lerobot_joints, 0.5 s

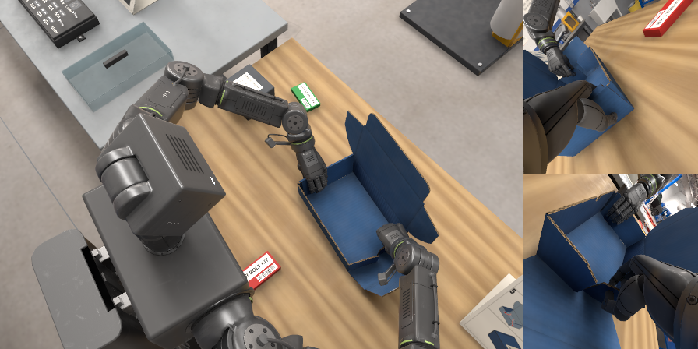R joints 54 43 -82 88 84 -39 -50, 507 -118 846, 18 -2 -98, 13 99 0, 0, tips 14 30 90, 17 41 90, 5 38 51, -9 36 47, -18 35 42. L joints 45 47 -74 90 99 -52 -69, 437 142 833, -1 -5 -100, 6 100 -5, 14, tips 13 -41 101, 17 -67 105, 3 -67 105, -10 -67 102, -23 -74 92. Torso joints 801. Base. Camera 84 -303 2034, 19 40 -90, 86 -51 -4
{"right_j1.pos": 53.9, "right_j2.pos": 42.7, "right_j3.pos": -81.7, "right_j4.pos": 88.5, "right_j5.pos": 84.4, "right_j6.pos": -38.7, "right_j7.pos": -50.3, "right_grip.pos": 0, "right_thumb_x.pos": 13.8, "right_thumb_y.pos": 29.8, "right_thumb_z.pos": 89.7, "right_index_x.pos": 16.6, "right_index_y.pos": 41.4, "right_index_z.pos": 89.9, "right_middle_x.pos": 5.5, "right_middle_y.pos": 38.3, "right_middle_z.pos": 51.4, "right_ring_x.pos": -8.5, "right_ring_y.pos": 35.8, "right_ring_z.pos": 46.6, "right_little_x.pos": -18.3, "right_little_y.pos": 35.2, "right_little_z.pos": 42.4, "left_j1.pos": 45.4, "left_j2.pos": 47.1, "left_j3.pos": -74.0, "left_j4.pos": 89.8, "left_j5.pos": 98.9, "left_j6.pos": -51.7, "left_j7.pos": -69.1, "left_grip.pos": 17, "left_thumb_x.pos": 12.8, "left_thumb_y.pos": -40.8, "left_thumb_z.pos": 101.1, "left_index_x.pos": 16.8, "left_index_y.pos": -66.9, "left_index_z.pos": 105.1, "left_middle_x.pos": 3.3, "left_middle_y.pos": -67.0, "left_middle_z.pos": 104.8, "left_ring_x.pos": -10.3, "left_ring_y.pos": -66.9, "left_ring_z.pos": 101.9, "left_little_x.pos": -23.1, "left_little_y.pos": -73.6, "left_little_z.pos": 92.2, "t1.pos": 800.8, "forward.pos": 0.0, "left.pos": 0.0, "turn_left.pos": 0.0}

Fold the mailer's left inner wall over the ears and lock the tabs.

{"right_j1.pos": 53.2, "right_j2.pos": 42.1, "right_j3.pos": -81.8, "right_j4.pos": 87.1, "right_j5.pos": 85.1, "right_j6.pos": -38.4, "right_j7.pos": -51.6, "right_grip.pos": 0, "right_thumb_x.pos": 17.8, "right_thumb_y.pos": 51.1, "right_thumb_z.pos": 76.3, "right_index_x.pos": 21.1, "right_index_y.pos": 23.4, "right_index_z.pos": 74.3, "right_middle_x.pos": 5.4, "right_middle_y.pos": 37.4, "right_middle_z.pos": 53.5, "right_ring_x.pos": -8.8, "right_ring_y.pos": 35.2, "right_ring_z.pos": 47.2, "right_little_x.pos": -17.9, "right_little_y.pos": 35.2, "right_little_z.pos": 42.3, "left_j1.pos": 44.9, "left_j2.pos": 47.9, "left_j3.pos": -73.5, "left_j4.pos": 89.9, "left_j5.pos": 99.9, "left_j6.pos": -51.8, "left_j7.pos": -70.1, "left_grip.pos": 0, "left_thumb_x.pos": 13.7, "left_thumb_y.pos": -59.2, "left_thumb_z.pos": 91.9, "left_index_x.pos": 17.8, "left_index_y.pos": -46.9, "left_index_z.pos": 101.1, "left_middle_x.pos": 3.8, "left_middle_y.pos": -54.8, "left_middle_z.pos": 101.0, "left_ring_x.pos": -10.3, "left_ring_y.pos": -60.9, "left_ring_z.pos": 100.9, "left_little_x.pos": -22.1, "left_little_y.pos": -72.9, "left_little_z.pos": 92.1, "t1.pos": 800.2, "forward.pos": 0.0, "left.pos": 0.0, "turn_left.pos": 0.0}
